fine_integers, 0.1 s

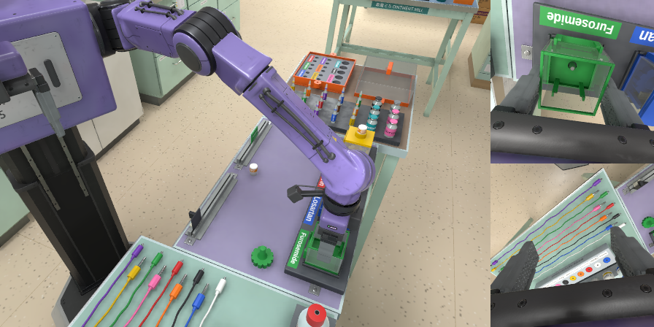R 355 -48 410, 0 0 -100, 0 100 0, 94. L 631 371 82, 1 0 -100, -44 90 0, 73. Base. Camera 840 -46 704, -56 48 -68, 65 76 0
35508,-4753,40969,20,31408,8,9400,63071,37100,8183,-7068,30553,-26,7342,0,0,0

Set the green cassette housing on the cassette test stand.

35543,-4748,40957,18,31412,7,9400,63104,37103,8070,-7058,30543,0,8842,-1,0,0
